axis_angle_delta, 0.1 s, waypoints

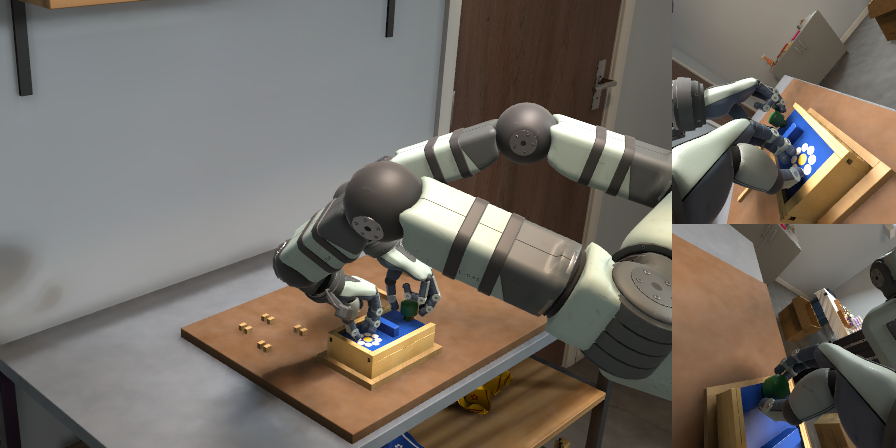R 481 -54 88, 0 0 -100, -89 -46 0, 32, tips 13 17 105, 20 61 105, 5 62 106, -8 33 55. L 508 45 77, -4 -20 -98, 19 96 -21, 13, tips 12 -27 104, 20 -53 105, 6 -52 105, -8 -34 55. Base. Camera -125 1116 771, 50 -78 -38, -83 -56 4

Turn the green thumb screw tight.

right position: 0.0 -0.1 0.0; rotation: -0.03 -0.06 -1.00 0.2; gripper: 3.2; thumb: 0.0 0.0 0.0; index: 0.0 0.0 0.1; middle: -0.1 0.0 0.0; ring: 0.0 0.0 0.0
left position: 0.0 -0.1 -0.2; rotation: 0.24 0.96 0.17 0.1; gripper: 1.6; thumb: 0.0 0.4 0.0; index: 0.0 0.0 0.0; middle: 0.0 0.0 0.0; ring: 0.0 0.0 0.0
base: 0.0 0.0 0.0
